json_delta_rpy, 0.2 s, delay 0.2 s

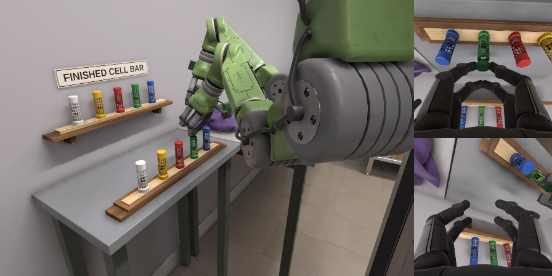R 565 -202 975, 29 17 -94, -51 86 0, 45, tips 19 -31 147, 18 30 146, -18 30 147, -18 -30 147. L 485 -74 925, 54 1 -84, -1 100 0, 17, tips 19 16 145, 18 -17 146, -18 -4 141, -18 5 141. Base. Camera 29 509 1191, 51 -77 -38, -83 -55 -1

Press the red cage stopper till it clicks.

{"left": {"position": {"x": -0.1, "y": 0.1, "z": -3.6}, "grip": 0.16, "thumb": {"thumb_x": 0.1, "thumb_y": 7.3, "thumb_z": 1.8}, "index": {"index_x": 0.0, "index_y": -10.2, "index_z": 2.6}, "middle": {"middle_x": 0.0, "middle_y": -7.7, "middle_z": 2.7}, "ring": {"ring_x": 0.0, "ring_y": 7.7, "ring_z": 2.8}}}
